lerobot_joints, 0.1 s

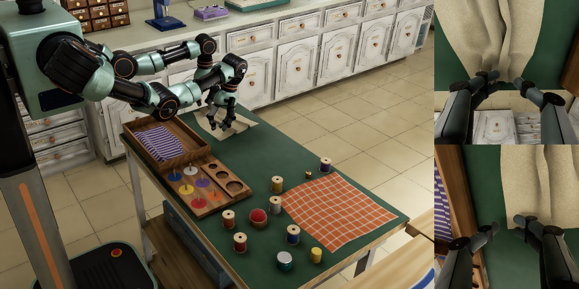R joints 45 -15 53 -4 -113 11, 565 -91 48, -26 6 -96, 97 -1 -26, 21, tips 0 -20 145, 12 19 146, -12 19 147. L joints 47 -16 52 -10 -105 10, 612 91 57, -8 0 -100, -100 1 8, 22, tips 0 20 145, 12 -19 147, -12 -19 147. Torso joints 724. Base. Camera -116 -1172 827, 44 70 -56, 84 -54 -2
{"right_j1.pos": 44.9, "right_j2.pos": -14.6, "right_j3.pos": 53.5, "right_j4.pos": -4.4, "right_j5.pos": -113.3, "right_j6.pos": 11.4, "right_grip.pos": 17, "right_thumb_x.pos": 0.0, "right_thumb_y.pos": -19.8, "right_thumb_z.pos": 145.4, "right_index_x.pos": 11.5, "right_index_y.pos": 18.8, "right_index_z.pos": 146.4, "right_middle_x.pos": -11.5, "right_middle_y.pos": 18.7, "right_middle_z.pos": 146.6, "left_j1.pos": 47.1, "left_j2.pos": -15.7, "left_j3.pos": 52.2, "left_j4.pos": -9.9, "left_j5.pos": -104.5, "left_j6.pos": 9.5, "left_grip.pos": 17, "left_thumb_x.pos": 0.0, "left_thumb_y.pos": 19.9, "left_thumb_z.pos": 145.4, "left_index_x.pos": 11.5, "left_index_y.pos": -19.0, "left_index_z.pos": 146.5, "left_middle_x.pos": -11.5, "left_middle_y.pos": -19.2, "left_middle_z.pos": 146.6, "t1.pos": 724.3, "forward.pos": 0.0, "left.pos": 0.0, "turn_left.pos": 0.0}

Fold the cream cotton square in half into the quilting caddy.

{"right_j1.pos": 44.9, "right_j2.pos": -14.6, "right_j3.pos": 53.5, "right_j4.pos": -4.4, "right_j5.pos": -113.3, "right_j6.pos": 11.4, "right_grip.pos": 17, "right_thumb_x.pos": 0.0, "right_thumb_y.pos": -19.8, "right_thumb_z.pos": 145.9, "right_index_x.pos": 11.5, "right_index_y.pos": 19.2, "right_index_z.pos": 146.5, "right_middle_x.pos": -11.5, "right_middle_y.pos": 18.3, "right_middle_z.pos": 146.1, "left_j1.pos": 46.1, "left_j2.pos": -15.8, "left_j3.pos": 54.1, "left_j4.pos": -10.0, "left_j5.pos": -106.2, "left_j6.pos": 9.2, "left_grip.pos": 18, "left_thumb_x.pos": 0.0, "left_thumb_y.pos": 20.7, "left_thumb_z.pos": 146.1, "left_index_x.pos": 11.5, "left_index_y.pos": -19.2, "left_index_z.pos": 146.4, "left_middle_x.pos": -11.5, "left_middle_y.pos": -19.3, "left_middle_z.pos": 146.5, "t1.pos": 724.3, "forward.pos": 0.2, "left.pos": 0.0, "turn_left.pos": 0.0}
